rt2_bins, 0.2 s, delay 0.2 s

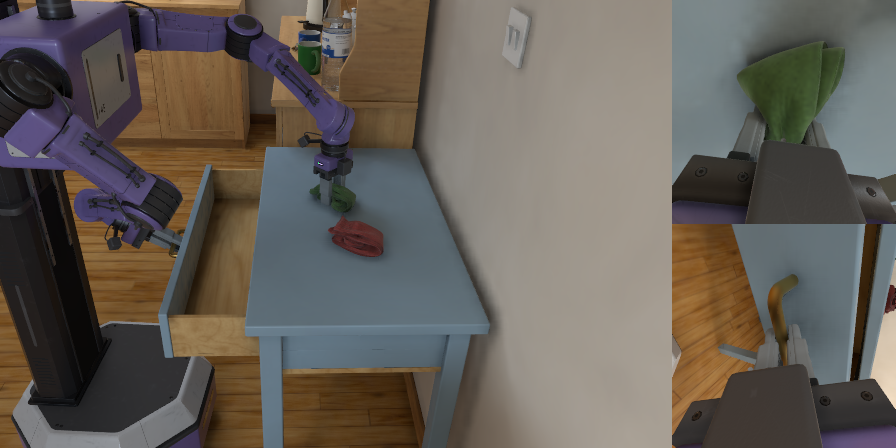R 204 58 652, 85 6 -52, 52 5 85, 12. L 585 157 752, 0 0 -100, -64 -77 0, 37. Base. Camera 599 -1100 1440, 0 85 -52, 100 2 4

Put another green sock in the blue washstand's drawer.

0 128 128 128 128 127 127 255 128 128 138 128 128 128 193 128 128 128
